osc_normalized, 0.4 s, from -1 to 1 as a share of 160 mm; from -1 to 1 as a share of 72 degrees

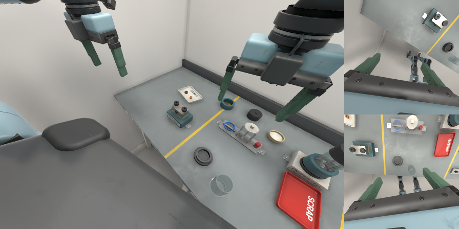R 432 -5 1116, 0 0 -100, 0 -100 0, 110. L 369 381 1128, 0 0 -100, 0 -100 0, 110. Base. Camera 186 41 1291, 56 35 -75, 53 -85 0

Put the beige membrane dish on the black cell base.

[0.025, -0.019, -0.023, 0.000, 0.000, -0.014, -0.35, 0.000, 0.000, 0.000, 0.000, 0.000, 0.000, -1.00, -0.002, 0.001, 0.000]
